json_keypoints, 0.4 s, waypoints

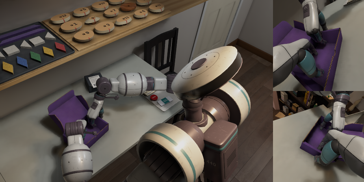R 644 22 832, 2 -13 -99, -10 99 -13, 14, tips 22 35 153, 23 83 155, 9 54 88. L 624 153 822, 1 1 -100, -76 65 0, 44, tips 20 -17 153, 21 -109 154, 9 -54 93. Base. Camera -151 662 2087, 45 -56 -69, -73 -67 7
{"right": {"points": [641.1, 37.4, 951.0, 645.2, 5.8, 834.1, 641.9, 38.9, 829.9], "thumb": [22.0, 34.6, 152.8], "index": [22.9, 82.8, 154.7], "middle": [8.8, 54.3, 88.1]}, "left": {"points": [622.8, 152.1, 942.3, 599.3, 173.9, 822.3, 648.1, 131.9, 822.4], "thumb": [20.3, -16.8, 152.6], "index": [21.0, -109.2, 154.3], "middle": [8.9, -54.1, 93.0]}, "base": [0.0, 0.0, 0.000]}

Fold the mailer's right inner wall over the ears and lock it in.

{"right": {"points": [640.6, 57.5, 941.6, 645.6, 16.8, 828.2, 643.3, 39.8, 822.3], "thumb": [22.0, 37.4, 152.0], "index": [22.9, 83.2, 154.8], "middle": [8.8, 54.1, 87.6]}, "left": {"points": [618.7, 155.7, 923.5, 587.2, 183.4, 802.8, 653.8, 126.5, 804.1], "thumb": [23.3, 5.2, 152.5], "index": [20.8, -110.3, 154.2], "middle": [8.9, -54.2, 93.1]}, "base": [-0.1, 0.1, 0.001]}
